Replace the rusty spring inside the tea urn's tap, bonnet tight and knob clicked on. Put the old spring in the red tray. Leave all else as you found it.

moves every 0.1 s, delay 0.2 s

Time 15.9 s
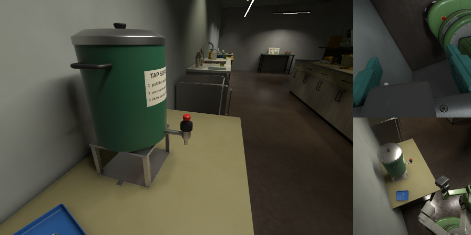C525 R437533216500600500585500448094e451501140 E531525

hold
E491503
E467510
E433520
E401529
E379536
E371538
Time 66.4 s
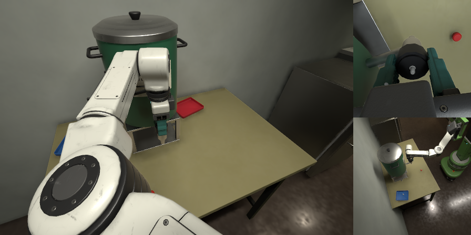C540 R487600353500600500537500407043e479547271 E480540

R500498500500448501500
R501498501500448500500
R500498501500448500500e501502501
R500498501500448501500
R500498501500448500500
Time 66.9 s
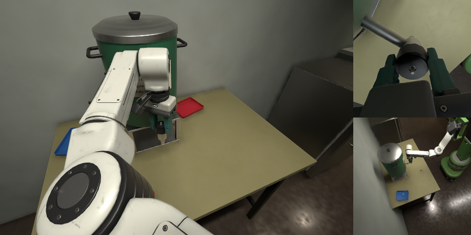C540 R487599353500600500597500478043e479549271 E480540

R500498501500448500500e502503502
R500498501500448500500
R500498501500448500500
R500497501499449500500e502502501
R500497500500449500500
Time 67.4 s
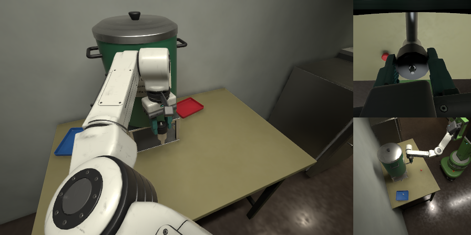C540 R487599353500600500573500568043e480552271 E480540

R499497500500448500500
R499497500499448500500
R500497500500448500500e502503502
R500497500500448500500
R500497500500448499500
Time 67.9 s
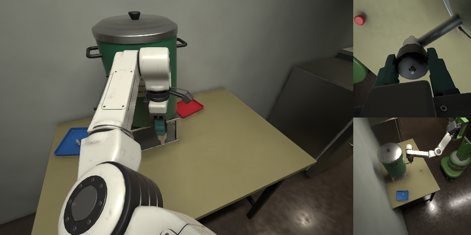C540 R487599353500600500485500599043e481555271 E480540

R500497500500448499500e502504501
R500496500500450499500
R500496500500459499500
R500500499499471500500
R500501499500484501500
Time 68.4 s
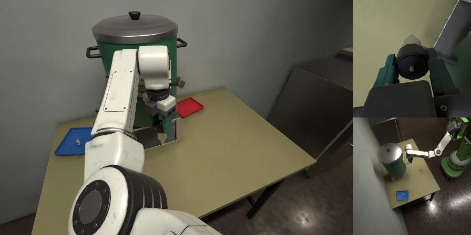C540 R487598353501600500413501549043e482558272 E480540

hold
hold
hold
R500487500500504500500
R500474499500507500500
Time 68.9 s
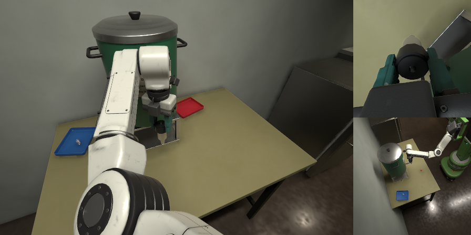C540 R487598353500600500407500536043e483559272 E480540

R501468497500511500500e494478501
R502472493500514500500e490474496
R504479482500515500500e484476485
R507489471499515499500e481484475
R508499462499515499500e478487465
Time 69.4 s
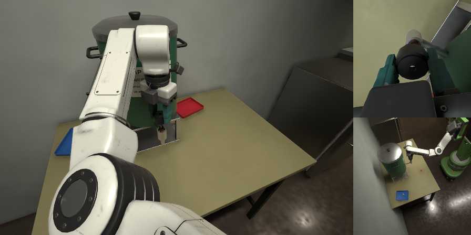C540 R488585349499600501417499555043e478548269 E480540

R510508458500515500500e478488460
R509521460500515499500e482496461
R508533466499515499500e489511468
R506544475499515499500e495523476
R505551482500515500500e499527481
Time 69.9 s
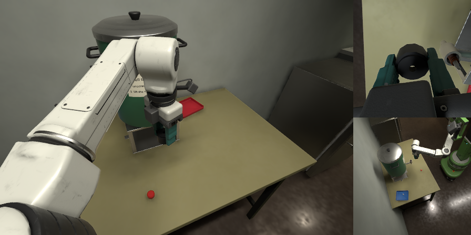C540 R492592329500600500435500576043e468546251 E480540

R503554488500514500500
R502554493500514500500
R501555497500515500500
R500554499500515500500
R500552500500512500500
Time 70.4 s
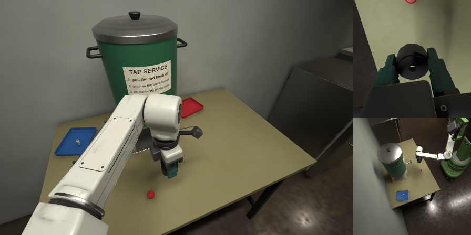C540 R494622323500600500459500591043e470562244 E480540

R500549500500509500500
R501541500
R501533500
R500524500
R500516500e503505502
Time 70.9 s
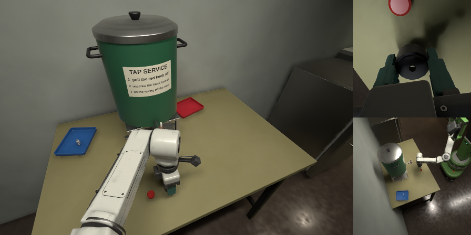C540 R494646323501600499472501596043e475574244 E480540

R500507500
hold
hold
R500500499500500500515
hold
hold
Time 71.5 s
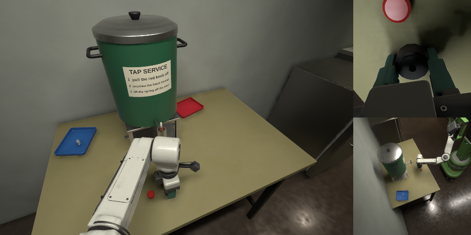C540 R494651323500600500472500596043e476575244 E480540

hold
hold
hold
R500493500
R500482500
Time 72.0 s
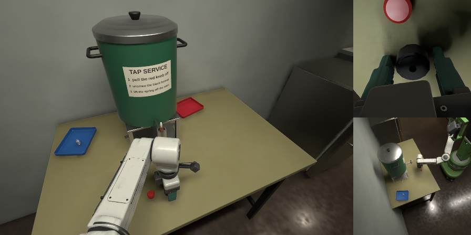C540 R494651323500600500472500596058e476576244 E480540

R500469500500502500500
R500459500500504500500e490479500
R500453500500506500500e489474501
R500450500500509500500e490474502
R500448501500511500500e491473503
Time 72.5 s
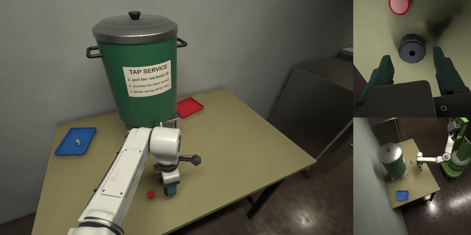C540 R494636323500600500476500597058e472567243 E480540

R500448501500512500500e492471505
R499448503499513500500e493470506
R499449506499512500500e495470509
R498450511500512500500e498470513
R496452516500512500500e501473517
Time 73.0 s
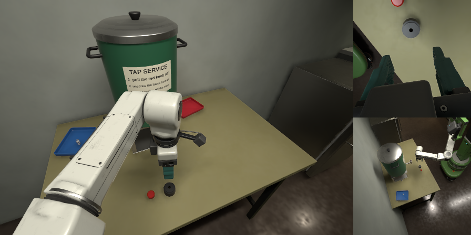C540 R493608324500600500497500600058e468551246 E480540

R495459521500512500500e505482522
R494470527500512500500e509491527
R493481533500512500500e511492528
R492491537500512500500e514488533
R492501537500512500500e514486529
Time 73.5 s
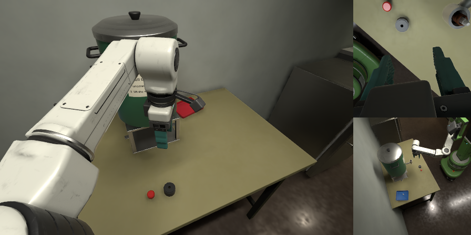C540 R491586335500600500520500598058e471542259 E480540

R492509532501511500500
R494517523501509501500
R496525514500506501500
R499527507
R499523502
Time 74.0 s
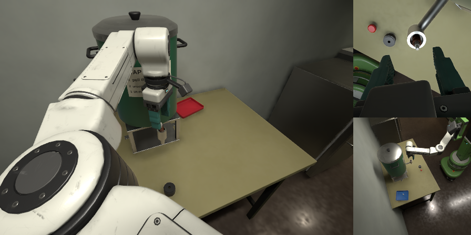C540 R487590352500600500539500592058e478541271 E480540

R500515500501500500500
hold
hold
hold
R500499499500500500460
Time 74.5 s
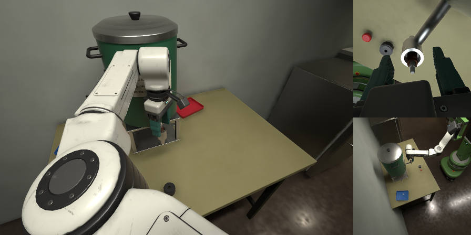C540 R487599353500600500540500591058e478545271 E480540

R500500499500500500460
R500500500500500500460
R500500500500500500460
R500499500500500500465
hold
hold
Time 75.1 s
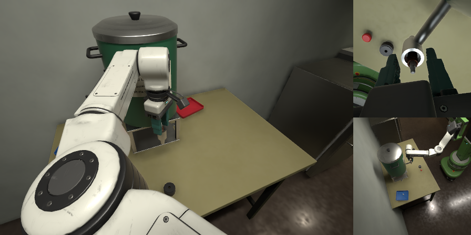C540 R487599353500600500540500591031e478545271 E480540

hold
hold
hold
R501494500
R501483500
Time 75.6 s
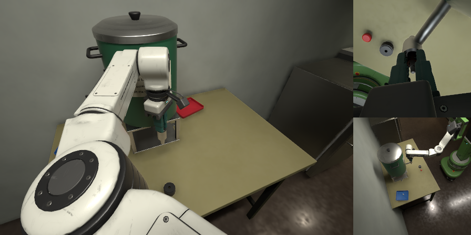C540 R487599353500600500540500591014e478545271 E480540

R500473500e499483502
R500468500e499479502
R504470497
R510476493
R518483487
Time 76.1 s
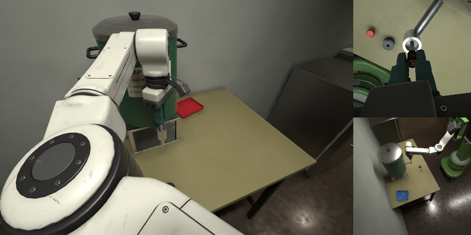C540 R488586352500600500540500591014e478537271 E480540

R527490480
R534495475
R538498472e493503488
R537500473
R534502475
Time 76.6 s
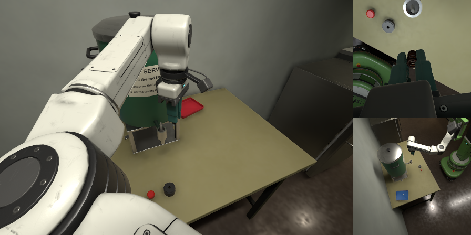C540 R503580341500600500540500591014e474537265 E480540

R529504480
R522506484
R514506490
R506503496
R502501499
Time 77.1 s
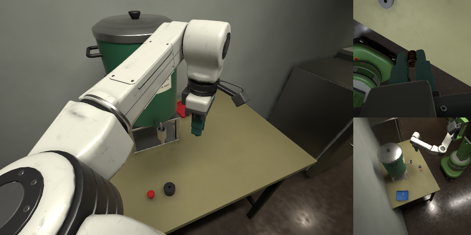C540 R516582331500600500540500591014e473540263 E480540

hold
hold
B501499500
B504496500
B508491500
B512487500
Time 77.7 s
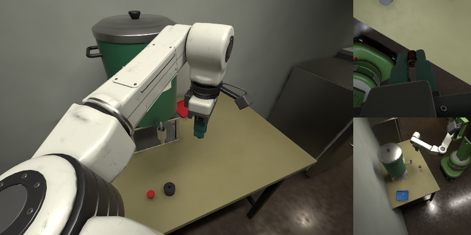C540 R517583331500600500540500591014e473541264 E480540

B516483500
B520478500
B523474500
B526471500
B529468501
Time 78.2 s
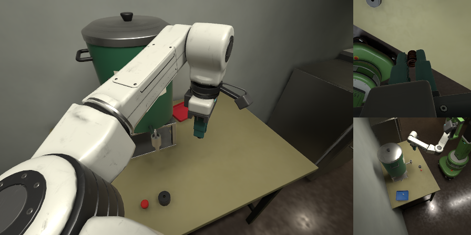C540 R517583331500600500540500591014e474541265 E480540

B531465501
B534463500
R500499500 B536462500
B536460500
B537459500
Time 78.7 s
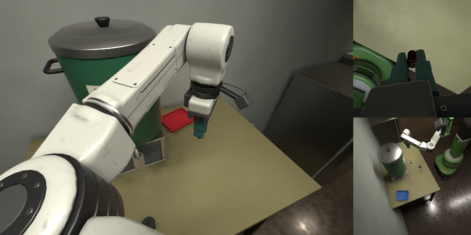C540 R517583331500600500540500591014e474541266 E480540

B538458500
B538459500
B537460500
B535461500
B534462501
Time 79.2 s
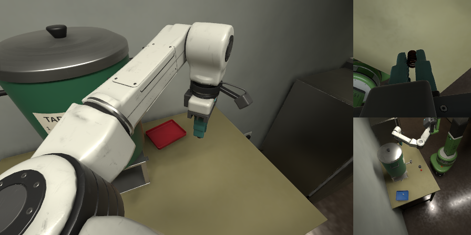C540 R517583331500600500540500591014e474541266 E480540

B533464501
B530467500
B527470500
B524473500
B521477500
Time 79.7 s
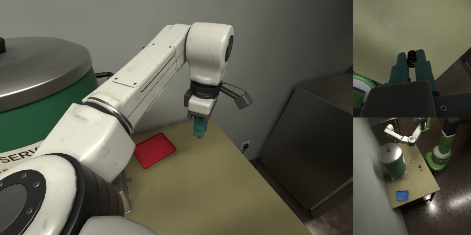C540 R517583331500600500540500591014e474541265 E480540

B517481500
B513485500
B510490500
B506494500
hold
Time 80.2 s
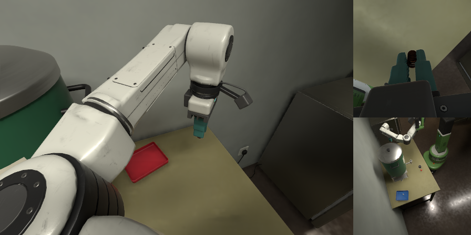C540 R517583331500600500540500591014e473541264 E480540

hold
hold
hold
hold
R496511503e498498497
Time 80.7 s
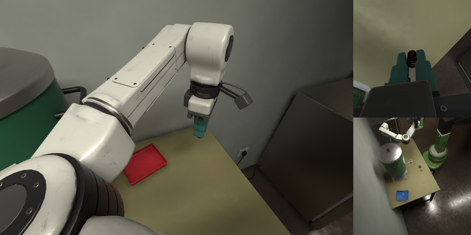C540 R517583331500600500540500591014e473541263 E480540

R491523507e498497497
R486533510e500508498
R483540512e501517498
R481546514e503522500
R481547514e504522501
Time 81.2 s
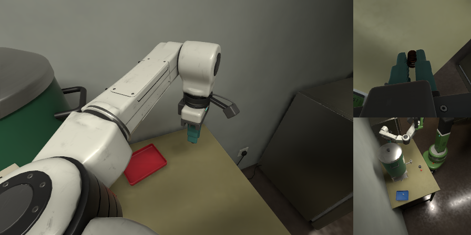C540 R511596335500600499540500592014e473544262 E480540

R480547514e507528502
R479547515
R479546515
R477544515
R474539515
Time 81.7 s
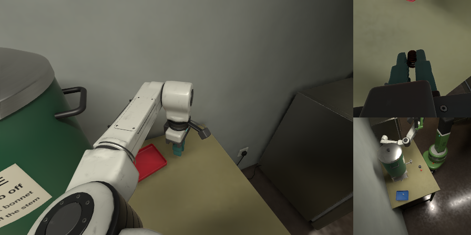C540 R500622343501600499540500591014e477558264 E480540

R472533515
R468525516
R465520516
R469517513501501501500
R476516509
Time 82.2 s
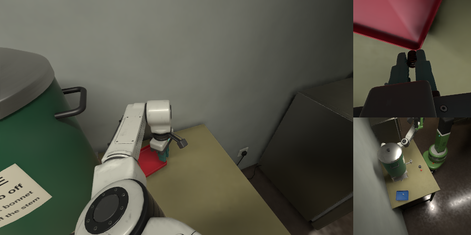C540 R483640351501600499540500591014e484564271 E480540

R487514506
R495511503
R499506501
R500502500
hold
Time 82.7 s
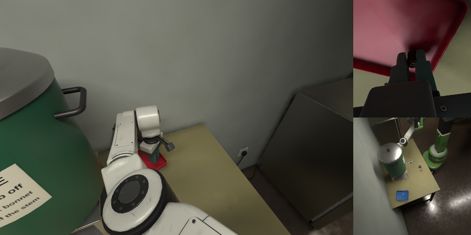C540 R477647354500600500541500591014e488566275 E480540

hold
R500500500
hold
hold
hold
R500500500500500500518
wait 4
R501499500
R501495500
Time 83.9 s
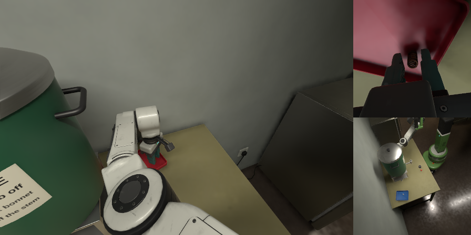C540 R476647354500600500541500591032e488566275 E480540

R501486499
R503480496
R507481490
R512485480
R519490469
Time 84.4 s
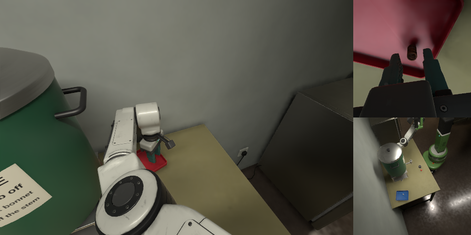C540 R478641353500600500541500591032e484564271 E480540

R525495462e480503463
R528497458
R529497456
R529498455
R529498455e492507467
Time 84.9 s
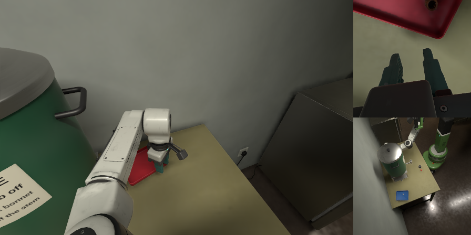C540 R490637335499600501541500591032e475567251 E480540

R529497455e492504466
R526497454e494504467
R523497453e496505465
R520497451e497504462
R515497449e497501459
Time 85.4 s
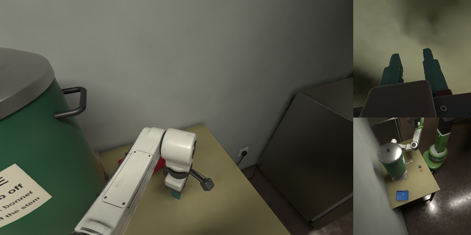C540 R504635310499600501541500591032e471570232 E480540

R509496448e498499455
R503495447e499494451
R496495447
R489495449
R483495451
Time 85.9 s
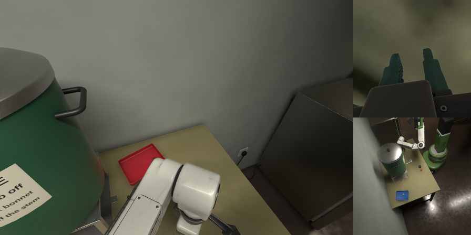C540 R510633282499600501541499591032e470568206 E480540

R477495453
R472495455
R468495458e517473449
R465495461e518472455
R462495464
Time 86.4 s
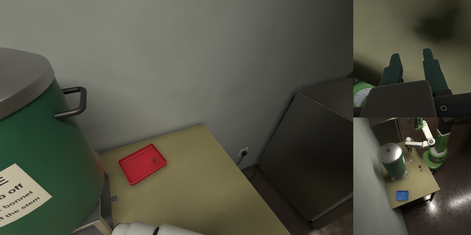C540 R498630256500600501541500591032e477557175 E480540

R460495465
R460495466
R462495467
R465496470
R469496474e511489487
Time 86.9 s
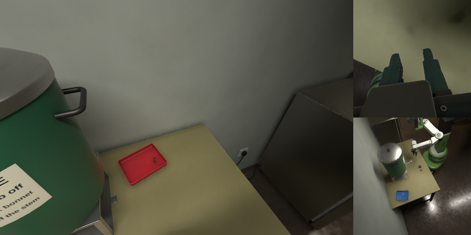C540 R477628237500600500541500591032e488546157 E480540

R475497479e508490490
R483498485
R492499493
R498499498
hold
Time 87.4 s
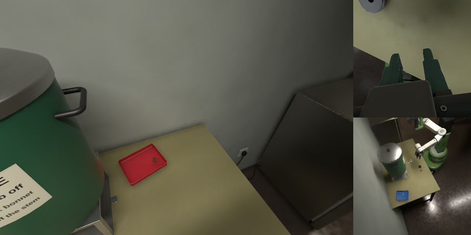C540 R463626225500600500541500591032e492543152 E480540

hold
hold
B500504500
B500508500
B499513500
B499518500
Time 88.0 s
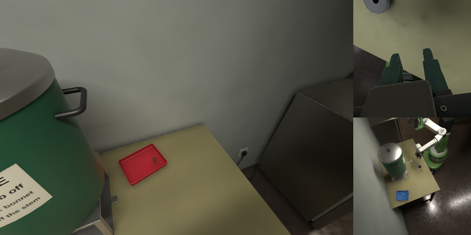C540 R463626225500600500541500591032e491542152 E480540

B499522500
B499526500
B499530500
B499534500
B498537500
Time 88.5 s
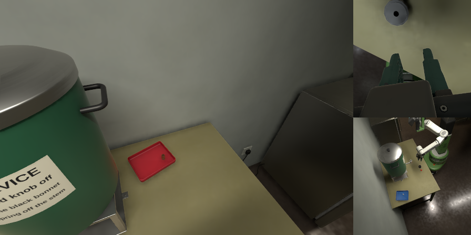C540 R463626225500600500541500591032e490542151 E480540

B498540500
B498543500
B498546500
B498548501
B498549501
